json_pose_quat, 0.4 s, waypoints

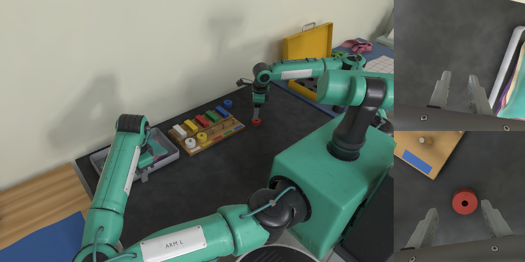R 555 -242 923, 1 0 -100, 70 -71 0, 63. L 459 399 1016, 1 0 -100, 100 0 1, 26. Base. Camera -149 629 1748, 60 -45 -65, -60 -80 0
{"right": {"position": [0.555, -0.242, 0.923], "rotation": [0.000, 0.925, 0.381, 0.004], "gripper": 0.063}, "left": {"position": [0.459, 0.399, 1.016], "rotation": [0.005, 0.709, 0.705, 0.002], "gripper": 0.026}, "base": [0.000, 0.000, 0.000]}

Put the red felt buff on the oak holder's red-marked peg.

{"right": {"position": [0.553, -0.258, 0.907], "rotation": [0.001, 0.925, 0.381, 0.004]}, "left": {"position": [0.460, 0.399, 1.015]}}
